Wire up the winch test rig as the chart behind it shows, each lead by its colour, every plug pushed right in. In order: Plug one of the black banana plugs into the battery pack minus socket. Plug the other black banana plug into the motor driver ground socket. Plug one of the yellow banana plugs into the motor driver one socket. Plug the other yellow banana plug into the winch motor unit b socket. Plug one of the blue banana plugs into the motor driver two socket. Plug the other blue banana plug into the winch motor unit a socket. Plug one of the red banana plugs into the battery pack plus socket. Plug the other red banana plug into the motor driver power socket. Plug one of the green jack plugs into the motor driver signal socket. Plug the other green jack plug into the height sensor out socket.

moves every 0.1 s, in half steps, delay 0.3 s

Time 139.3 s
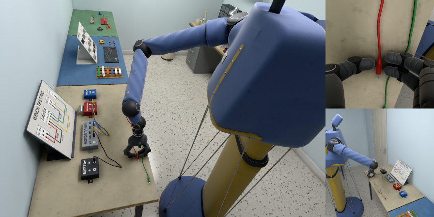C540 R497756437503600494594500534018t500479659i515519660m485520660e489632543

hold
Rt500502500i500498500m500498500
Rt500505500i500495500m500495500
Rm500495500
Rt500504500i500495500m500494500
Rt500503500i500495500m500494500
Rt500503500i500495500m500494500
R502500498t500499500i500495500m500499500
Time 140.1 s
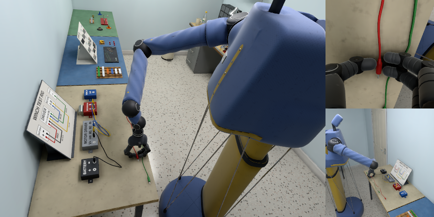C540 R497756437503600494594500534009t500484659i515515660m485515660e490632543

R502502498i500495500
R502504498i500495499m500501499
Ri500495500
Rt500502499i500499500m500498499
Rt500508496i500495497m500493497
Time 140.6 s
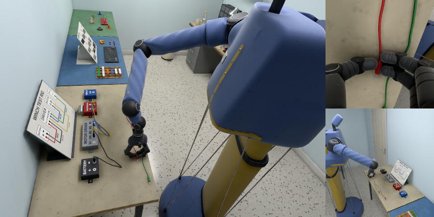C540 R497756437503600494594500534004t500484659i515509660m485512661e490633543

Rt500514492i500491494m500489494
Rt500516490i500488493m500487493
Rt500515491
Rm500487493
hold
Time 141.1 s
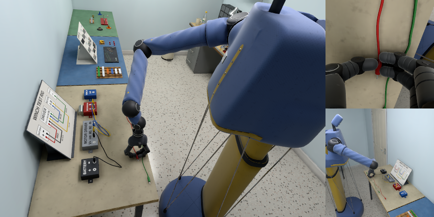C540 R497756437503600494594500534001t500486658i515508659m485510659e490633543

R502496498t500515491
R502492498
R502484498t500513492i500490494m500488494
R502474500t500511494i500491496m500490495
R502468500
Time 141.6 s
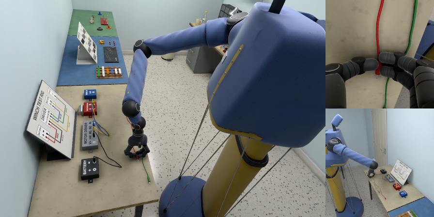C540 R497756437503600494594500534000t500486658i515507659m485511660e490632543

R502468498
R502474498
R502484498
hold
hold
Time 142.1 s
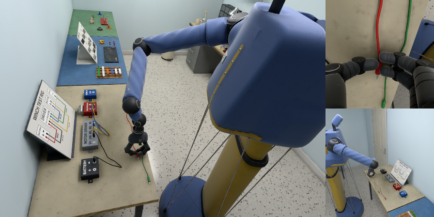C540 R497749437502600494594500534000t500486658i515508660m485511660e488629544

hold
hold
R500472498496502500500
R500448498492510497500e498470534
R496440498479530489500t500512493i500490494m500489494e517470577
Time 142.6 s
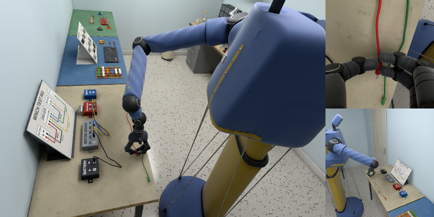C540 R497748437503600494594500534000t500486658i515507660m485510660e488629544

R492448497465550480500t500514491i500488493m500487493e550496619
R488456497456564471500t500516490i500487492m500486492
R486464493452570465500
R483468489451570461500
R481474485451570459500
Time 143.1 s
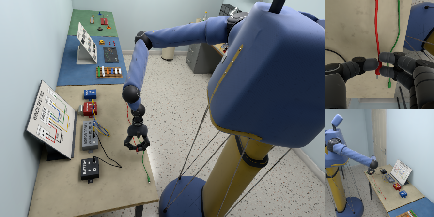C540 R496737436508596475599494509000t500486658i515507660m485510660e496626565

R477478481451568457500e616562589
R477482479451568453500e617568571
R475484478451566451500e616572553
R477490479451564449500e617578539
R479492479451562449500e612580525
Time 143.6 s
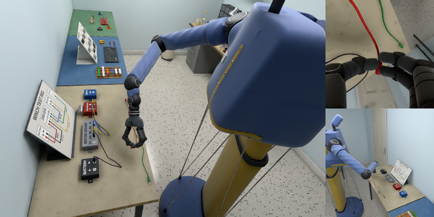C540 R491729431510573433580454461000t500487659i515507660m485510660e523642589

R479496477453560449500
R480496475453556451500
R480498475453554451500
R482500475453554451500
R482500473451552453500
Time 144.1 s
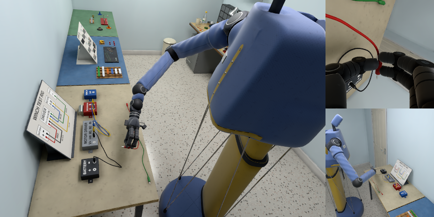C540 R485726425491540409523411460000t500487659i515507660m485510660e549662592

R482500473451552453500
R480502473451552453500
R480500471449552453500
R478502469445554453500e621592392
R476502467443558454500e624590370
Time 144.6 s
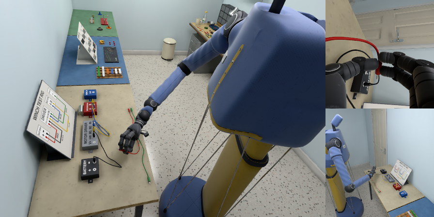C540 R478724418460511409471404501000t500487659i515506660m485510660e576684580

R478504469445558457500e625582350
R478504471448554463500
R478506473450552467500
R478506475454550471500
R481506477458548475500
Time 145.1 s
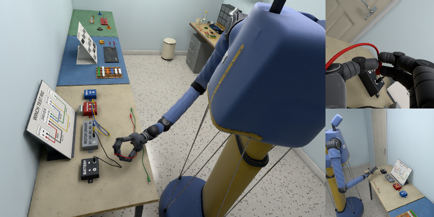C540 R471724411424496435451436560000t500487659i515506659m485510660e604705547

R474508476456550477500e539520331
R466510470452556477500e491512330
R450516467461550482500e469504334
R430528466477532487500e459496356
R426532475490518493500e454492403
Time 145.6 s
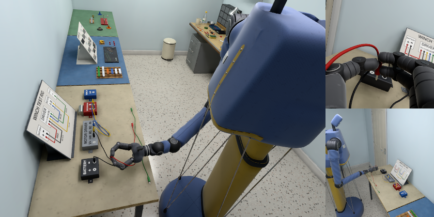C540 R463726406404497473474479594000t500487659i515506659m485510660e616712506

R443528486
R470520494
hold
R500500500t500513492i500490495m500488494
Rt500511493i500491496m500489495
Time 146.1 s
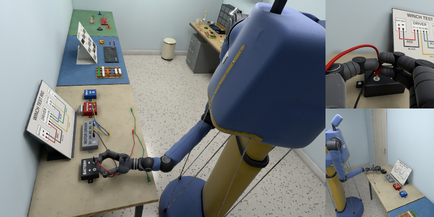C540 R447733401400501494494495600000t500487659i515506659m485510660e606711484

hold
Rm500490495
Rt500510495i500493496m500491496
hold
hold
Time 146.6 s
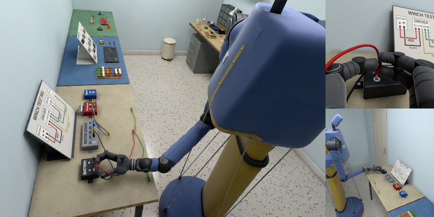C540 R446733401400502494494495600000t500486659i515506660m485510661e606711484

hold
R500500498
R498500498502500500500
R496502496506500502500t500507496i500494497m500493497
R494504496510500501500t500506496i500496497m500495497
